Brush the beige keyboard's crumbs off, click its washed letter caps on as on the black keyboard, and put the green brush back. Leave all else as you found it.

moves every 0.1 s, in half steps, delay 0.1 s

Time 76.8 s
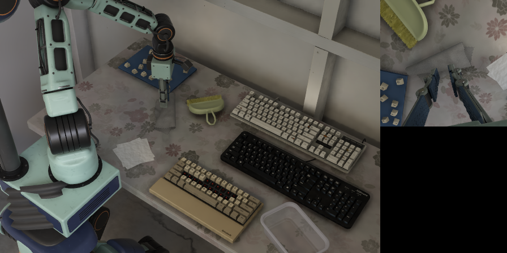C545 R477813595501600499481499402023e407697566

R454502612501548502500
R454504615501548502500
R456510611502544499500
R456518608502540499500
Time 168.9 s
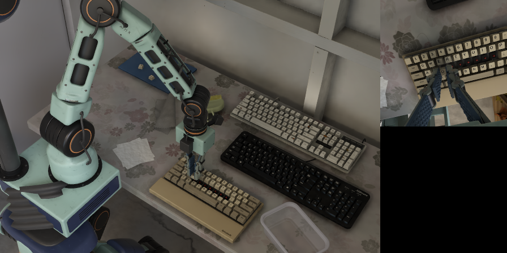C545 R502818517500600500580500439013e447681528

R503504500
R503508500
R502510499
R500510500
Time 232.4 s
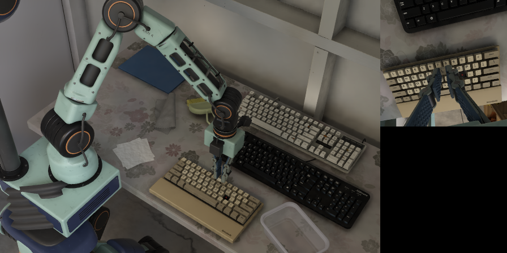C545 R523815509499600501582501443013e460687531

R510512463
R505506484
hold
hold
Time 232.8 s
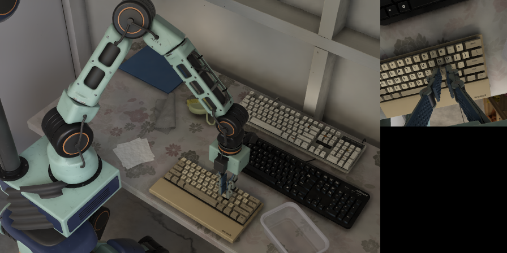C545 R525818500500600500580500440013e466690529

hold
R500502500500502500500
R502504499
R502508499500500500500
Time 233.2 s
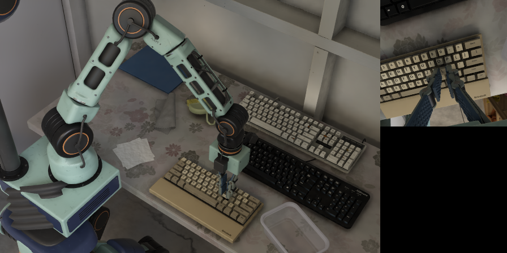C545 R525818500500600500580500439013e466690529

R503510500
R501510502
R500508500500500500510
R499504498500500500508
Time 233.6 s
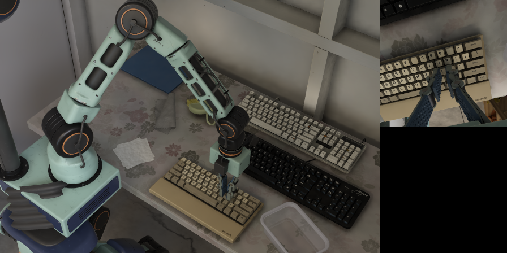C545 R525820500500600500580500440013e467691529

R500500500
hold
hold
R500496500
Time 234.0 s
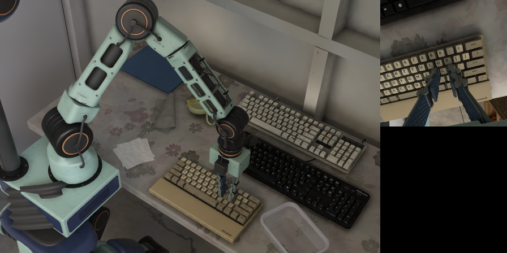C545 R525820500500600500580500440021e467691529

R501492502500500500480
hold
R502498499
hold
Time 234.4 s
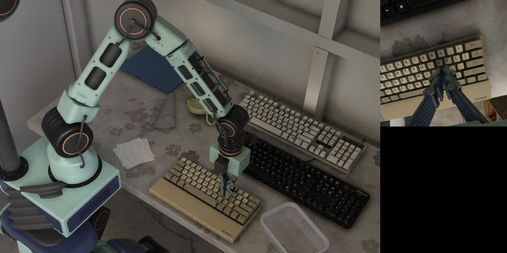C545 R525819500500600500580500440000e467690529

hold
R498508501
R498516501
R500518500
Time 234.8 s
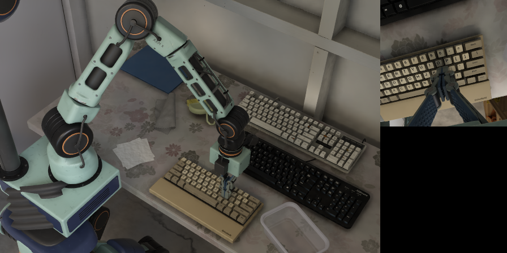C545 R525820500500600500580500440000e467691529

R500516500
R500518500
hold
hold
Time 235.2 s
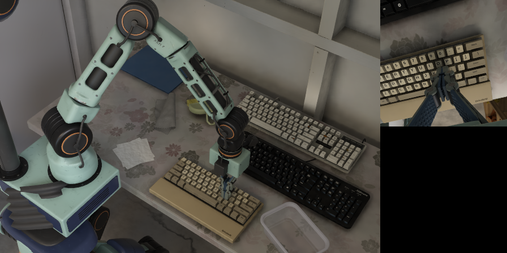C545 R525821500500600500580500440000e468691529

R500510500
R500500503502500499540
R496486515500504497540
R491470532501506494540
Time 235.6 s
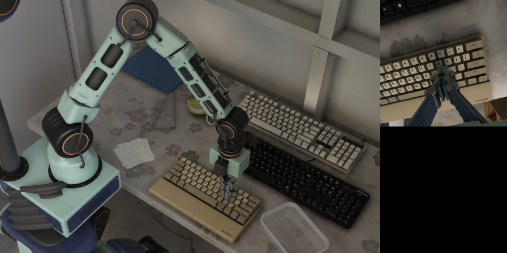C545 R525821500500600500580500439001e467691529

R483464558502512489540
R478470584501518484540
R470480607500522480540
R467490620502524476540e412478533
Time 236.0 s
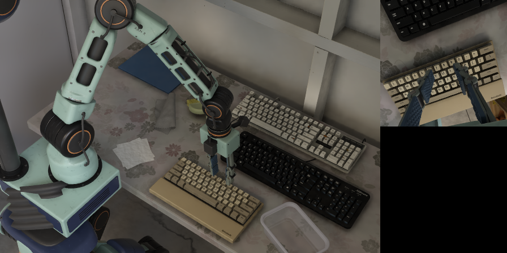C545 R522814515510599500572492431054e455685531

R465496624505524476534
R467500622505524476500
R466500625506524478500
R463500628508522477500
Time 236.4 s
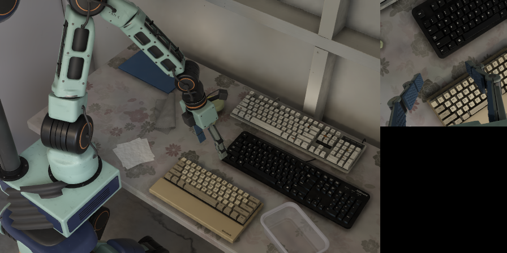C545 R514813542529596499555482419095e436681539

R463500630509524476500
R463500630509524476500e384554589
R463500630510522477500e374572589
R465500626512518479500
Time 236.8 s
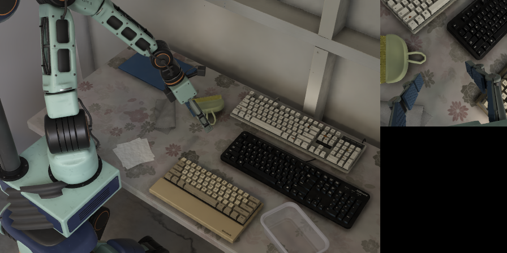C545 R507813571546589497536479409095e414690557

R468500614510514483500
R471502602508512487500
R480500570506508491500
R486500545504504495500
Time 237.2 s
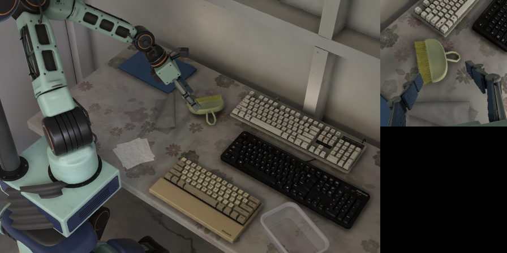C545 R500812594556583497523481405095e391708571

R496500521
hold
hold
hold
